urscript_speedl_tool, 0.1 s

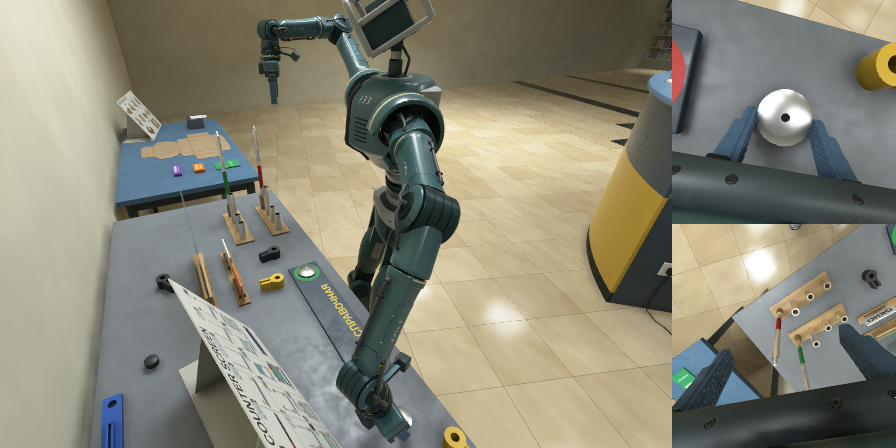R -220 244 1274, 0 100 0, 11 0 -99, 110. L 120 705 384, 39 90 20, 45 1 -89, 55. Base. Camera 721, 0 52 85, 100 0 0

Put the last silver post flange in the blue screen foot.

speedl(in_tool([0.000, 0.000, 0.000, 0.00, 0.00, 0.00]), a=5) # right
rq_move(0) # right
speedl(in_tool([0.053, -0.001, -0.108, 0.00, 0.00, 0.00]), a=5) # left
rq_move(149) # left
set_base([0.000, 0.000, 0.00])
